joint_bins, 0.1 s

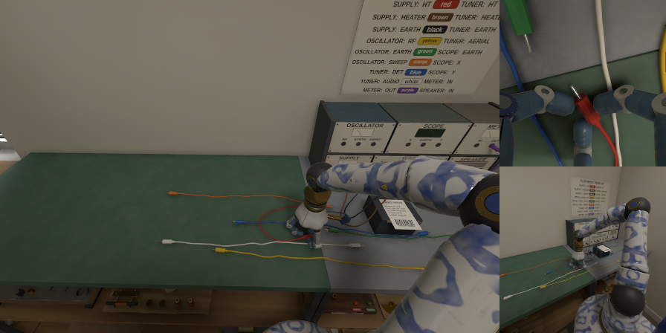R joints 57 35 68 119 140 -55 78, 444 -18 -1, -1 -1 -100, -71 71 0, 20, tips 0 -17 132, 17 10 132, -15 8 132. Torso joints 385. Base. Head 1 39. Camera 25 153 620, 78 2 -63, 2 -100 0

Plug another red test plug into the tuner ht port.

128 128 128 128 128 128 128 23 128 129 128 127 127 128 130 127 128 128 128 128 128 128 128
